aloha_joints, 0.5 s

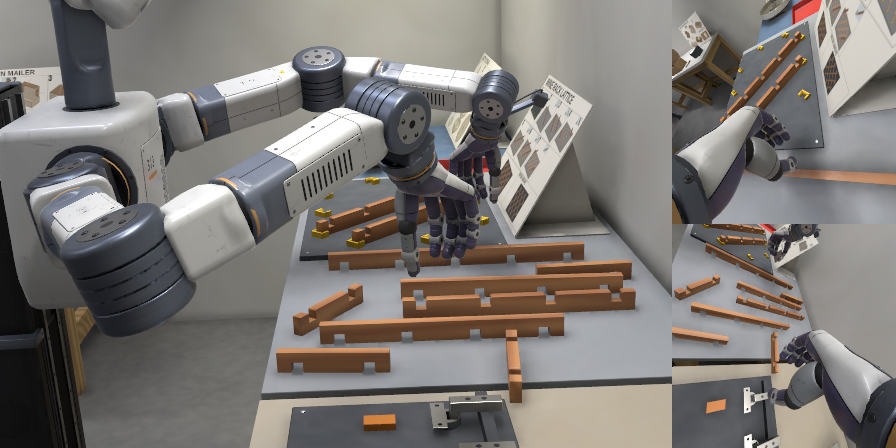R joints 100 70 -81 108 -71 70 164, 501 -261 224, 0 0 -100, 57 82 0, 50, tips 15 14 125, 21 79 126, 4 79 125, -12 80 122, -27 82 109. L joints 102 25 -114 51 84 -102 135, 681 344 124, 12 -5 -99, 37 -93 9, 27, tips 15 -26 124, 21 -68 125, 4 -68 125, -12 -68 122, -28 -70 109. Torso joints 650. Base. Camera 393 -1308 598, 0 95 -30, 100 -2 -6
[1.783, 0.443, -1.989, 0.895, 1.469, -1.774, 2.357, 0.28, 0.015, -0.026, 0.124, 0.021, -0.068, 0.125, 0.004, -0.068, 0.125, -0.012, -0.068, 0.122, -0.028, -0.070, 0.109, 1.746, 1.214, -1.421, 1.877, -1.237, 1.223, 2.861, 0.52, 0.015, 0.014, 0.125, 0.021, 0.079, 0.126, 0.004, 0.079, 0.125, -0.012, 0.080, 0.122, -0.027, 0.082, 0.109, 0.650, 0.000, 0.000, 0.000]

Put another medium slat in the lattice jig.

[1.785, 0.446, -1.989, 0.902, 1.469, -1.772, 2.361, 0.28, 0.015, -0.025, 0.124, 0.021, -0.068, 0.125, 0.004, -0.068, 0.125, -0.012, -0.068, 0.122, -0.028, -0.071, 0.109, 1.747, 1.213, -1.421, 1.878, -1.236, 1.225, 2.862, 0.52, 0.015, 0.014, 0.125, 0.021, 0.079, 0.126, 0.004, 0.080, 0.125, -0.013, 0.081, 0.122, -0.027, 0.082, 0.109, 0.650, -0.001, 0.001, -0.259]
